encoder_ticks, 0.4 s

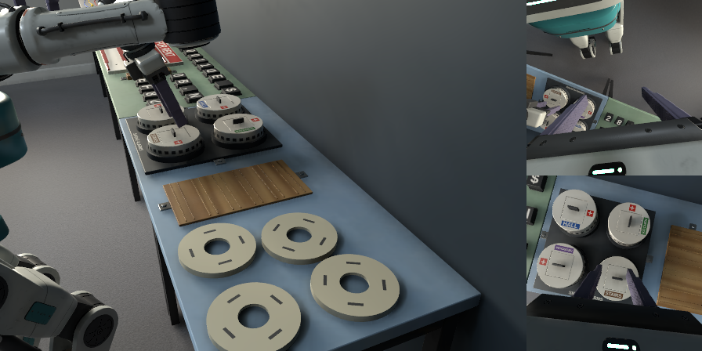R joints 102 55 -102 131 -106 88 104, 413 -239 78, 30 -15 -94, -46 -89 -1, 58. L joints 125 30 -86 109 -53 100 -97, 328 89 285, 0 0 -100, 0 100 0, 128. Torso joints 303. Base. Camera -248 -979 483, 69 52 -51, 59 -81 -2
3206,2676,883,3543,840,3045,3232,58,3475,2391,1070,3286,1440,3181,945,128,303,0,0,2048

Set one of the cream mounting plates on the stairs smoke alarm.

3210,2962,886,3604,863,3023,2971,58,3475,2390,1070,3286,1439,3181,945,128,303,0,0,2048
